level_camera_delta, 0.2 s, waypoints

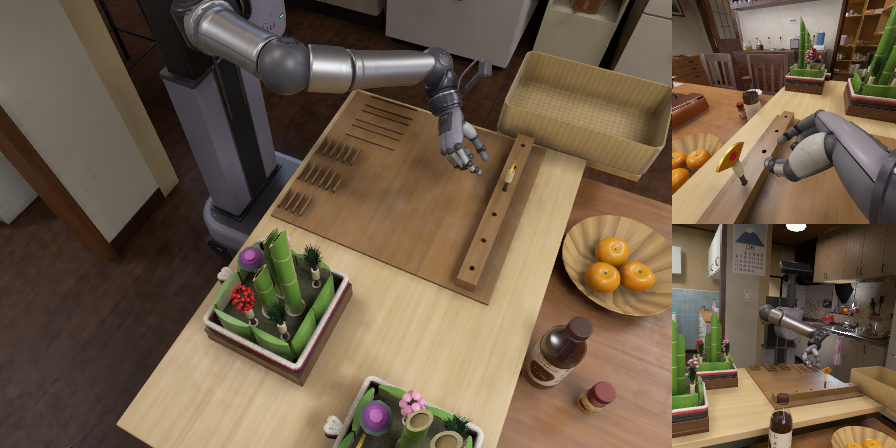R 240 733 624, 68 64 -35, -46 0 -89, 13, tips 12 21 104, 12 58 106, 5 37 62, -8 33 55. Base. Camera 851, -4 83 56, 100 4 0

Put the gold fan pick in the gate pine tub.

R528519512500500500499t500500500i500499500m500500500r500500500 B500500500
